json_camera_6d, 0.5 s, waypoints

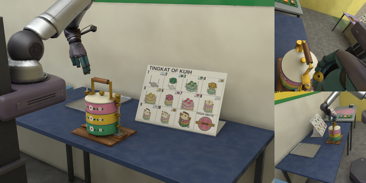R -237 -97 1551, 18 93 32, 25 28 -93, 20, tips 16 29 124, 24 63 126, 7 65 125, -10 43 56, -22 42 51. Base. Camera 659, -1 -95 -30
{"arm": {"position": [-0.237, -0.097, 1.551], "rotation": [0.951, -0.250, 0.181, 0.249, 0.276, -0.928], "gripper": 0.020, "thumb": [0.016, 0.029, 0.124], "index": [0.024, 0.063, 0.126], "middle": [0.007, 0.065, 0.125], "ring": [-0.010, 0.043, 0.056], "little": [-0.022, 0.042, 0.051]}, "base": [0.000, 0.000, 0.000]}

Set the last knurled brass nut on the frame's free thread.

{"arm": {"position": [-0.240, -0.068, 1.562], "rotation": [0.953, -0.245, 0.176, 0.245, 0.287, -0.926], "gripper": 0.006, "thumb": [0.018, 0.043, 0.120], "index": [0.023, 0.056, 0.123], "middle": [0.006, 0.059, 0.123], "ring": [-0.011, 0.043, 0.056], "little": [-0.021, 0.041, 0.051]}, "base": [0.000, 0.000, 0.000]}
